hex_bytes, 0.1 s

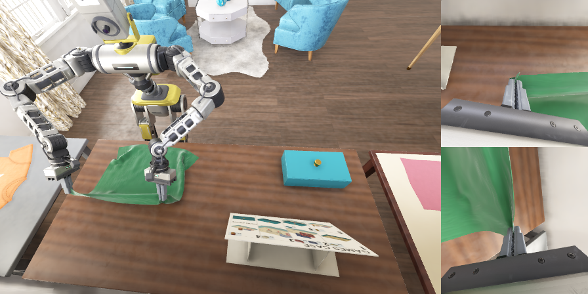R -680 742 322, -5 80 -59, -8 -59 -80, 2. L -273 741 284, -6 81 -59, -96 13 27, 3. Base. Camera 1674, -5 82 57, 100 6 0

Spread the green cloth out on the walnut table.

80280A9187A08007FDFE580D7FE91881385D7EFFAD800800800
